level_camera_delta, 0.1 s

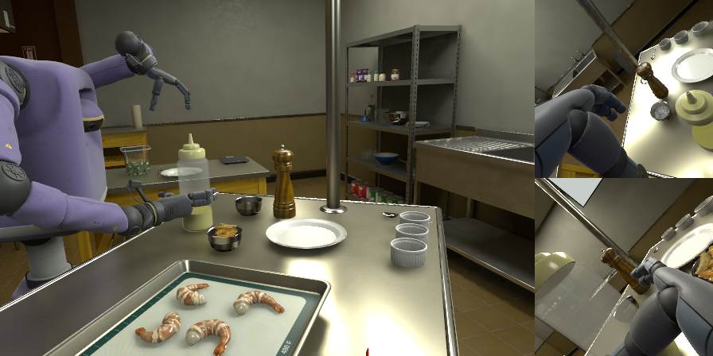R -229 271 1009, 8 0 100, 100 1 -8, 83, tips 17 -31 90, 26 113 92, 7 113 92. L -289 38 1146, 0 100 0, -96 0 -28, 83, tips 17 11 104, 26 -92 107, 7 -92 107. Camera 387, -1 23 97, 100 4 0

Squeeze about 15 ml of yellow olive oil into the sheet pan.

R502504528500500500500t500500499i500500500m500500500 L500500500500500500500
